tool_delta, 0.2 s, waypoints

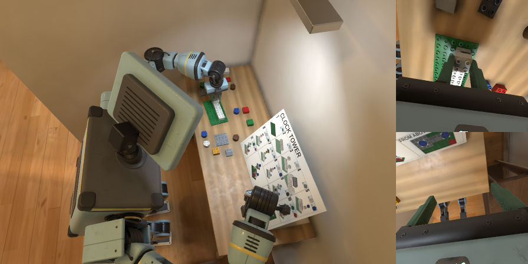R 164 912 176, 0 100 0, 13 0 -99, 110. L 66 1060 813, 1 100 0, 96 -1 27, 30. Base. Camera 1116, -2 87 50, 100 3 0

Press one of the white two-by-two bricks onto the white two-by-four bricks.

R500500500 L500500501500500500471 B500500500
